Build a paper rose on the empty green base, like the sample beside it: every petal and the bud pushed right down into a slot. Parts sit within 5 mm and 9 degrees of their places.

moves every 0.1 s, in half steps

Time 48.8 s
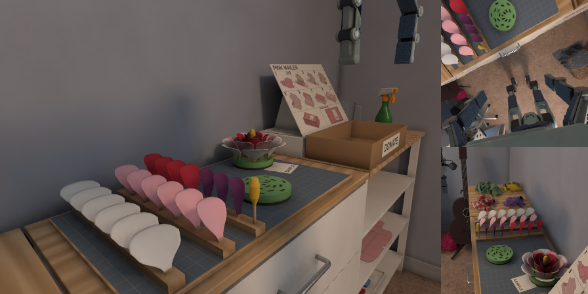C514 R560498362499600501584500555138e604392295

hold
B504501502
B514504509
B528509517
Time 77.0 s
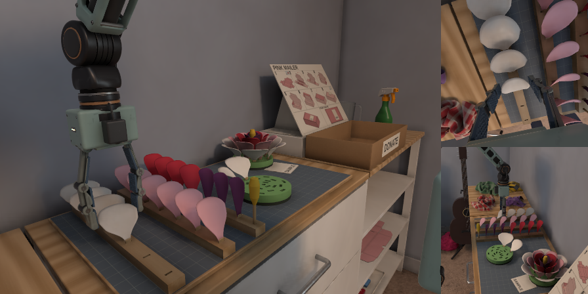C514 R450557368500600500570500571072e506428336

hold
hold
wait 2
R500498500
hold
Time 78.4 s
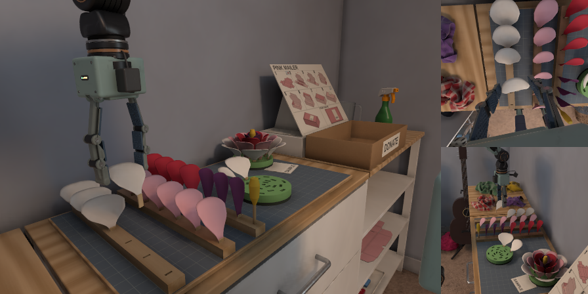C514 R455538370499600500553500585071e516416333

R577450535500428500500
R584470535500426500500
R585486534497426501500
R583494534497424501500
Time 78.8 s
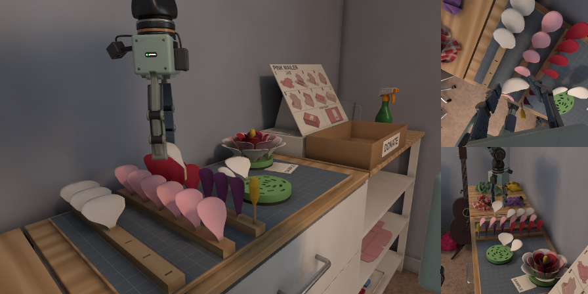C514 R476530379498600500494500600071e532406338

R581498533500424500500
R581500533500424500500
R583500534498422499500
R583502537498424499500
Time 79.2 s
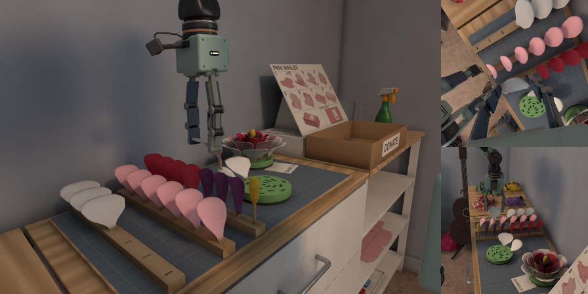C514 R491530385498600499447500585071e543403343

R587506535497426501500
R589514536497428501500
R590530537500432500500
R584548535500440500500
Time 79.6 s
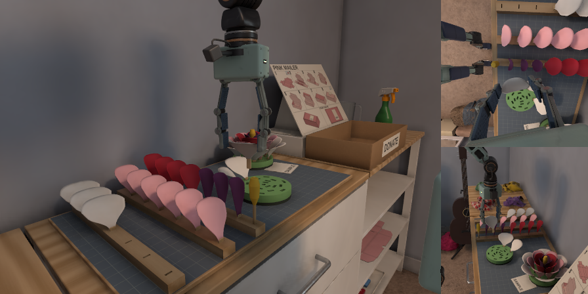C514 R513535394499600497409500540071e554402349

R558560525500458500500
R528564511500478500500
R509550504500490500500
R503530499
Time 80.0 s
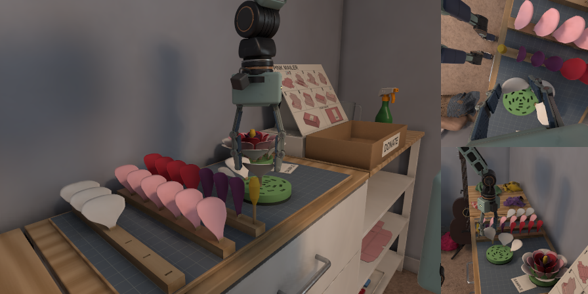C514 R519546397499600497403500525071e555408358

R500512500
hold
hold
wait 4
R502508504
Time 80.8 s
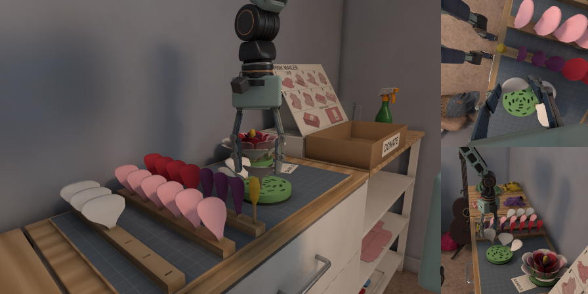C514 R519547397499600497403500525071e555408358

R507514507
R506514506500502500500
R502510501
R498510499
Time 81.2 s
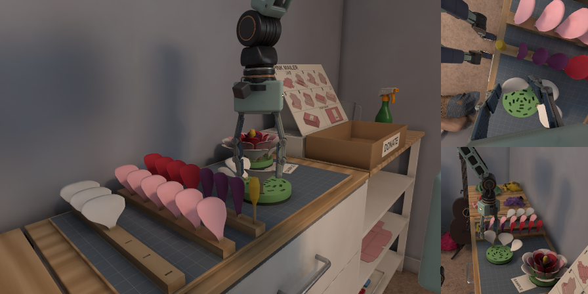C514 R520550398499600497404500526071e554410360

R498510499
R500510500
R500512500
R499520497507500497500
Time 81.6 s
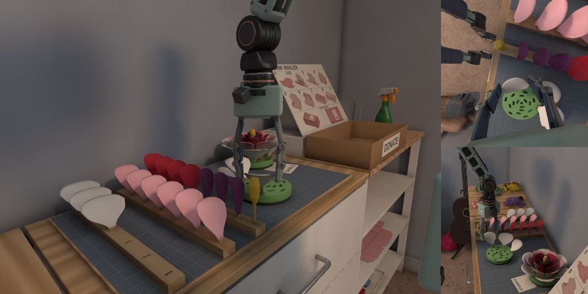C514 R519552398499600497404500526071e553411362

R499526494512500496500
R497518493509498497500
hold
hold
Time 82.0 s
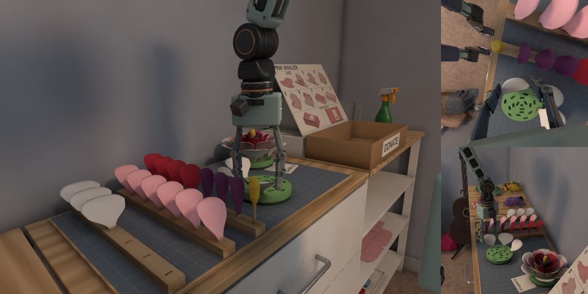C514 R519556397501600503403501526072e549411360

hold
hold
hold
R502502501
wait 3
R500502500500502500518
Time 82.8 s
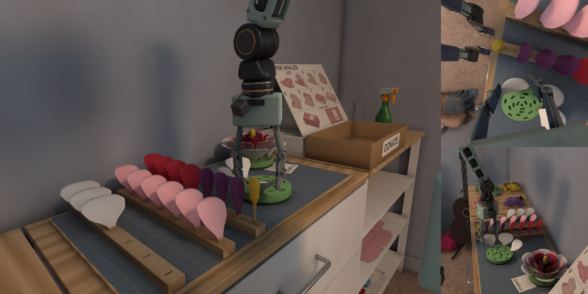C514 R519556397501600503403501526071e549411360

hold
R500500500500500500500
hold
hold
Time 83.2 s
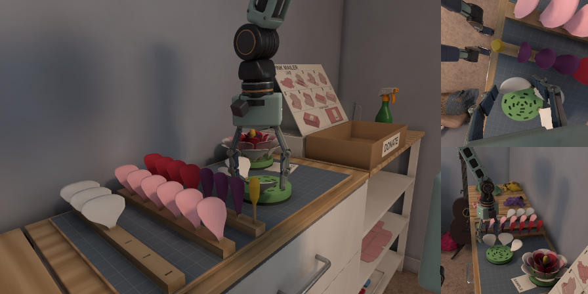C514 R519556397501600503403501526089e549412360

hold
R499494494
R496482483
R485460479500504500500
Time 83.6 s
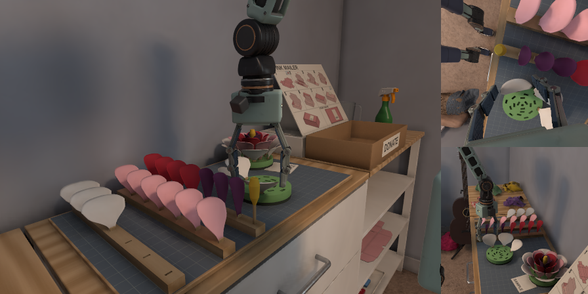C514 R519553395501600503404501526089e549410359

R472434484500514500500
R450438489500530500500
R420464487500548500500
R404490483498562499500
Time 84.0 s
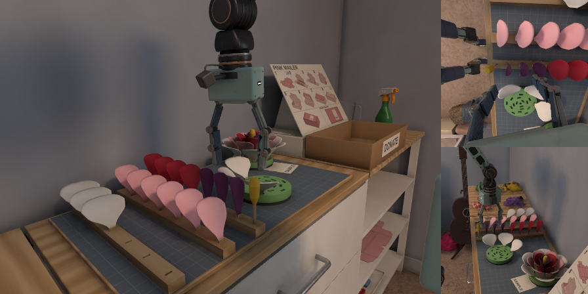C514 R505543392502600502415500552089e546406350

R404500483498570499500e432520484
R413502484500572500500e434520481
R414500482501576503500
R415500484501576503500
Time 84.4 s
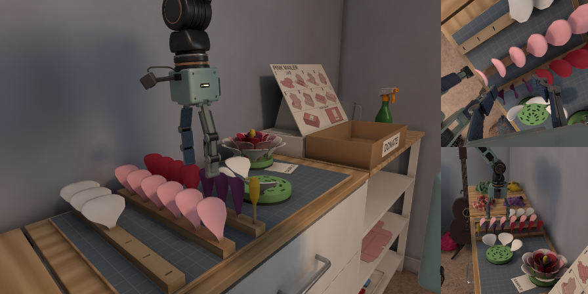C514 R486543388502600500454501589089e532410347

R419500486502576501500
R416500486502576501500
R417500485501576503500
R417502485501576503500
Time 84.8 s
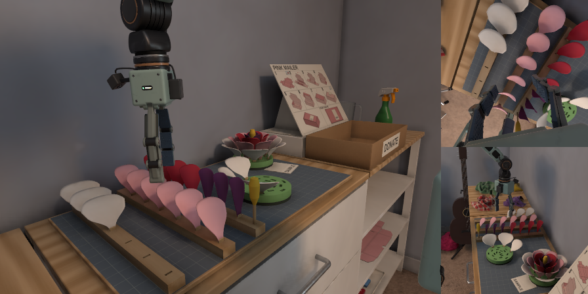C514 R468543384501600500510500600089e521416342

R415502484502574501500
R407502483502572501500
R404502483502568501500
R414508485502556501500
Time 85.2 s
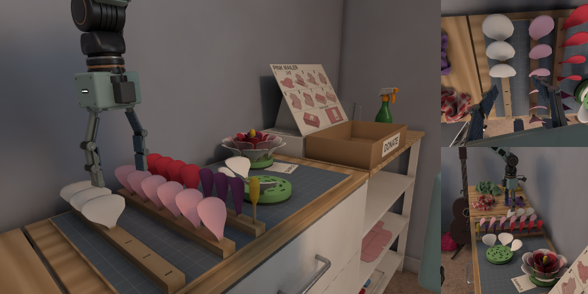C514 R450543381501600500554500584089e508425337

R428516487501540503500
R450520492501526503500
R478520498
R496516500
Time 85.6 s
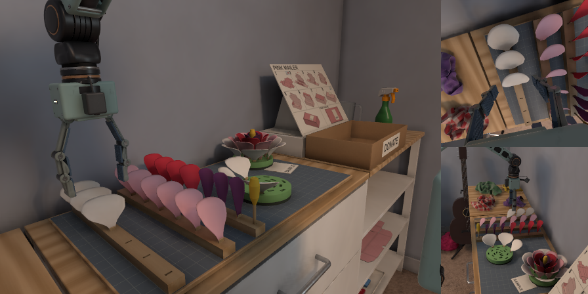C514 R439547379500600500571500571089e502433336

hold
hold
hold
hold
hold
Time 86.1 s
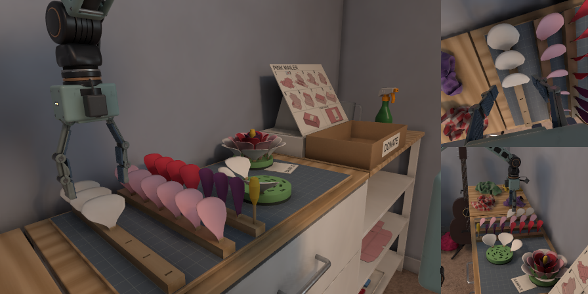C514 R439548379500600500570500571089e502434336

R502522501500500500509
R503542502
R502548501
R500540500
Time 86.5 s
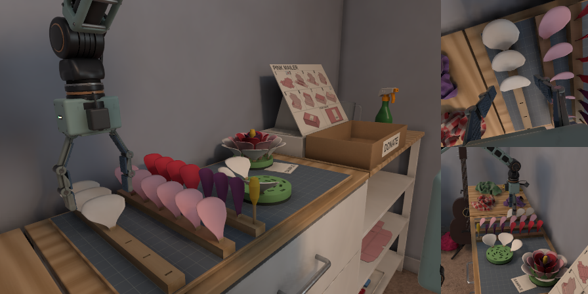C514 R440555379500600500570500571098e500437337

R500524500
hold
hold
hold
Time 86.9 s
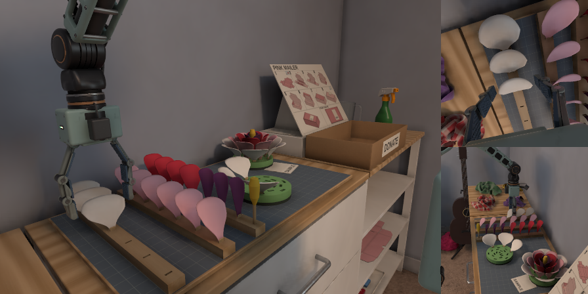C514 R440558379500600500570500571098e499439337

hold
hold
R500500500500500500475
hold
hold
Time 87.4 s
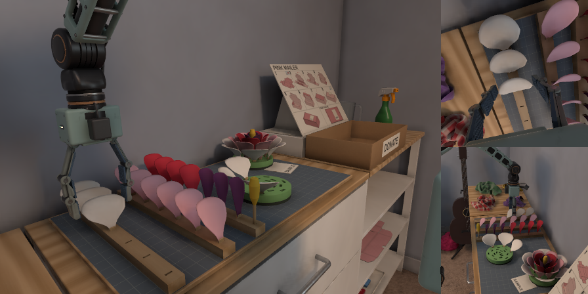C514 R440558379500600500570500571085e499439337

hold
hold
hold
R502500501500500500492
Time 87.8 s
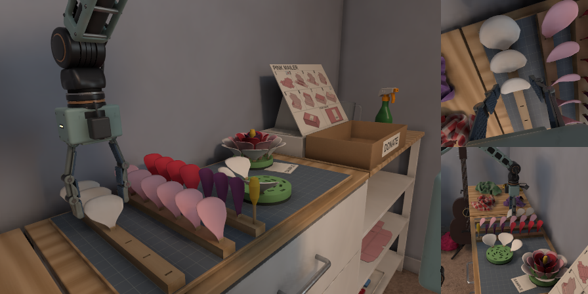C514 R440557379500600500570500571076e499439337

R502498501
R502496501
R500496500500500500490
hold
